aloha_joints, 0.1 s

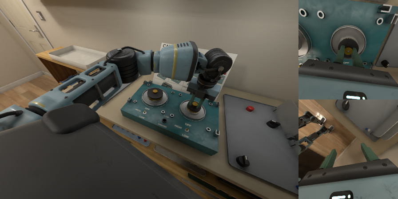R joints 121 71 -73 125 -73 108 -3, 365 -329 220, 0 1 -100, 87 -50 -1, 76. L joints 114 13 -88 76 -89 93 -117, 547 36 114, 0 0 -100, -1 -100 0, 23. Torso joints 440. Base. Head 34 46. Camera 162 44 473, 58 38 -72, 55 -83 0
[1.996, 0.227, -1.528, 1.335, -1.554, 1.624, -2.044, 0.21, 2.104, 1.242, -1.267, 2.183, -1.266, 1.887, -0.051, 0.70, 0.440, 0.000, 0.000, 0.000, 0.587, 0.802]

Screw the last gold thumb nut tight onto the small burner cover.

[1.996, 0.228, -1.528, 1.332, -1.555, 1.624, -2.054, 0.34, 2.104, 1.241, -1.267, 2.182, -1.266, 1.887, -0.051, 0.70, 0.440, 0.000, 0.000, 0.000, 0.586, 0.802]
